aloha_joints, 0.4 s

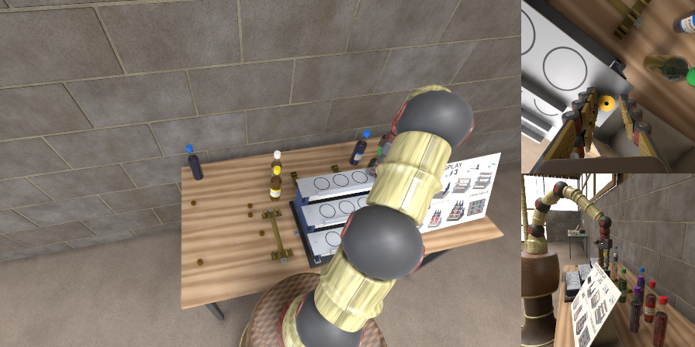R joints 62 27 28 71 0 54 -84, 347 -592 968, 0 0 -100, 37 -93 0, 33. Torso joints 233. Base. Camera 42 146 1720, 55 -31 -77, -50 -87 0
[1.079, 0.471, 0.484, 1.247, -0.004, 0.936, -1.458, 0.25, 0.233, 0.000, 0.000, 0.000]

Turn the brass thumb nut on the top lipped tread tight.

[1.078, 0.471, 0.483, 1.248, -0.004, 0.936, -2.008, 0.09, 0.233, 0.000, 0.000, 0.000]
